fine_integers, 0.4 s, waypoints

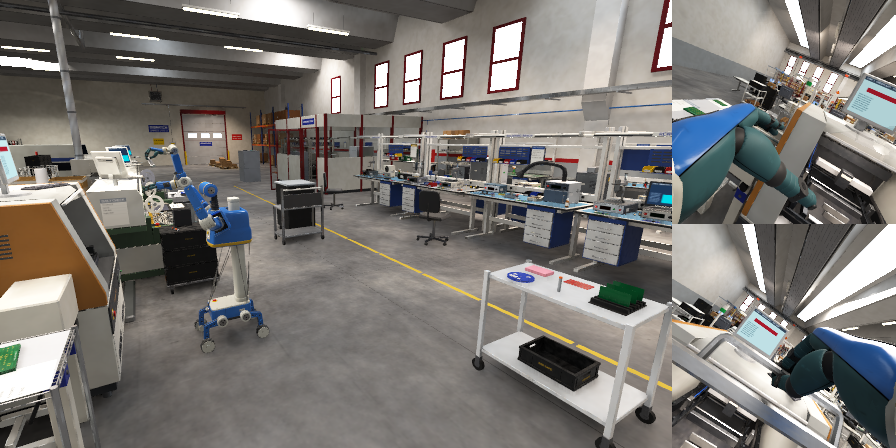R 527 -143 1660, 68 18 -71, 73 1 69, 0, tips 15 41 123, 21 49 125, 5 45 121. L 531 411 1476, 69 -63 -35, -70 -70 -14, 96, tips 15 12 123, 21 -106 124, 4 -106 125. Base. Camera 562 3159 1805, -46 -86 -23, -88 48 -1
52671,-14252,166041,17526,18998,8908,0,1549,4086,12348,2100,4919,12476,549,4474,12118,53107,41097,147568,21098,-10020,15597,9600,1516,1194,12311,2122,-10564,12425,409,-10617,12530,0,0,0

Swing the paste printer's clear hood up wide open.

53605,-14098,168352,17178,18709,9230,0,2044,7681,10349,1841,2564,11150,514,4097,11841,53033,41203,147561,21088,-10019,15599,9600,1515,1193,12311,2123,-10562,12426,409,-10615,12531,8,3,1
